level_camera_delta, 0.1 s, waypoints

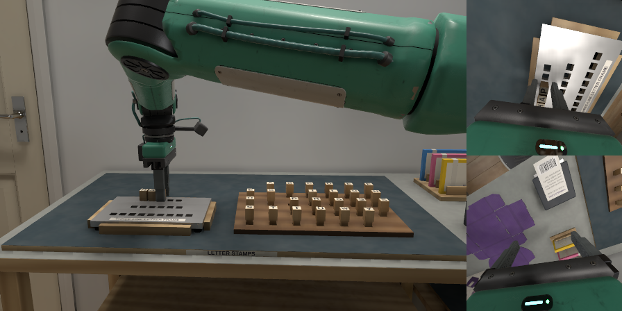R 620 74 780, 0 100 0, -95 0 30, 110. L -160 269 823, 1 100 0, -6 0 -100, 29. Base. Camera 320, 0 22 98, 100 1 0

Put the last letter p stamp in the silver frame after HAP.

R500500500500500500500 L510480500500501500500 B500500500
